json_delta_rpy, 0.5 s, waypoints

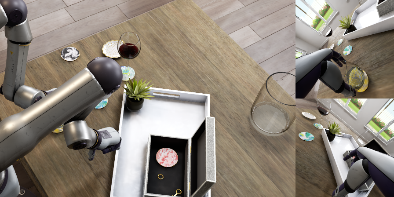R 426 -251 147, 0 0 -100, 98 -19 0, 62, tips 17 -6 137, 28 109 138, 5 36 98, -11 31 88. L 433 18 89, 1 17 -98, -100 1 -1, 81, tips 16 -1 138, 27 -100 138, 6 -99 138, -16 -96 134. Camera -165 -805 1557, 49 34 -80, 67 -73 10

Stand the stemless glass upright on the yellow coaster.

{"right": {"position": {"x": 0.0, "y": -0.1, "z": 0.0}, "thumb": {"thumb_x": 0.0, "thumb_y": -0.7, "thumb_z": 0.0}, "index": {"index_x": 0.1, "index_y": -0.1, "index_z": 0.0}, "middle": {"middle_x": 0.0, "middle_y": 0.1, "middle_z": 0.2}, "ring": {"ring_x": 0.0, "ring_y": 0.1, "ring_z": 0.2}}, "left": {"position": {"x": -0.2, "y": 1.0, "z": 38.0}, "rotation": {"roll": 0.0, "pitch": 0.1, "yaw": 0.0}, "grip": 1.00, "thumb": {"thumb_x": 0.0, "thumb_y": 11.9, "thumb_z": -1.8}, "index": {"index_x": 1.1, "index_y": -14.7, "index_z": -1.0}, "middle": {"middle_x": 0.0, "middle_y": -17.0, "middle_z": 0.0}, "ring": {"ring_x": -1.8, "ring_y": -18.2, "ring_z": 0.2}}}
